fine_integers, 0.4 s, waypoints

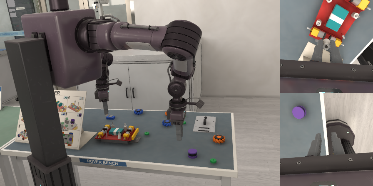R 290 -357 951, 0 0 -100, -88 -48 0, 22. L 282 113 954, 0 0 -100, -64 -77 0, 14. Base. Camera -490 -967 1482, 65 69 -32, 70 -71 -9
29009,-35697,95123,26990,-16048,24,2208,28183,11271,95368,-29562,10617,-37,1398,0,0,0

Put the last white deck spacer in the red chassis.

29006,-35790,95110,26987,-16049,24,2208,23620,7362,91833,-30209,8493,-8,0,-21,5,1
